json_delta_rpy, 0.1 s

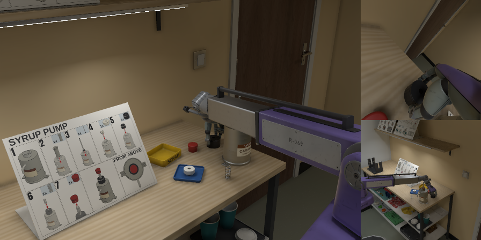R 754 -392 32, 1 0 -100, 9 -100 0, 60, tips 15 9 122, 24 84 123, 6 84 123, -8 29 65, -17 31 57. Base. Camera -47 709 697, 61 -69 -39, -75 -66 -1

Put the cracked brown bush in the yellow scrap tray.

{"arm": {"position": {"x": -0.4, "y": 0.0, "z": 10.3}, "rotation": {"roll": 0.0, "pitch": 0.1, "yaw": 0.5}, "grip": 0.75, "thumb": {"thumb_x": 0.0, "thumb_y": 1.1, "thumb_z": 0.8}, "ring": {"ring_x": -0.8, "ring_y": 0.9, "ring_z": 6.5}, "little": {"little_x": -0.1, "little_y": -0.1, "little_z": -1.4}}}
